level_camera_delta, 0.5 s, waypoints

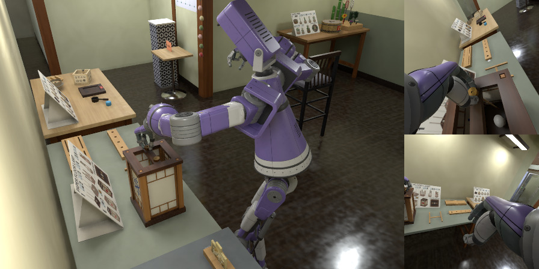R 174 605 1765, -32 91 -28, -94 -26 21, 38, tips 15 20 124, 23 73 126, 6 73 125, -10 40 66. L -252 783 1230, 1 100 -1, 75 -1 -66, 19, tips 15 -30 124, 24 -64 126, 5 -65 125, -10 -43 56. Base. Camera 1095, -1 51 86, 100 2 0

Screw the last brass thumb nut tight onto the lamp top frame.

R500500500500500500501t499500500r500500500 L499500500502581500486t499488497i499508498m501507498r500500500 B500500500
